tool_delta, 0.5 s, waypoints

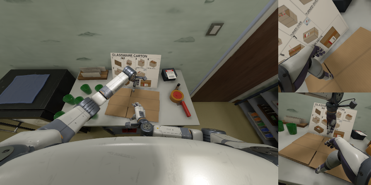R -50 655 249, -46 84 29, 14 -26 96, 96, tips 15 -8 124, 21 103 125, 4 105 125, -12 103 122, -28 101 103. L -32 653 474, -8 97 -25, -30 -26 -92, 84, tips 15 3 124, 21 -96 125, 4 -96 125, -12 -97 121, -28 -97 106. Base. Head 0 57. Camera 735, 0 84 54, 100 0 0

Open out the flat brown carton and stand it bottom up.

R477487541500499500485t500507500i500490501m500490500r500491500l500492504 L500489548500500500499t500500501i500501500m500500500r500500500l500500500 B500500500 E500500
